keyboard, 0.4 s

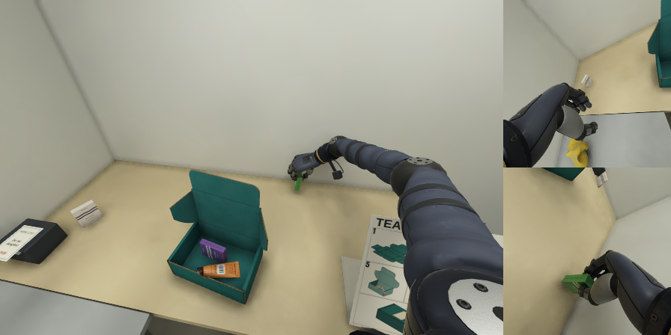R 199 575 667, 0 94 34, -100 0 0, 16, tips 15 30 125, 21 61 125, 4 60 125, -13 59 121, -28 57 109. L -446 349 153, -1 100 4, 28 4 -96, 31, tips 15 -24 125, 21 -70 125, 4 -70 125, -13 -71 121, -27 -73 109. Base. Head -28 38. Camera 659, 0 62 79, 100 0 0

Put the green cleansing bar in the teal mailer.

R> a25 r85 w7 k1 e7 j1 x15
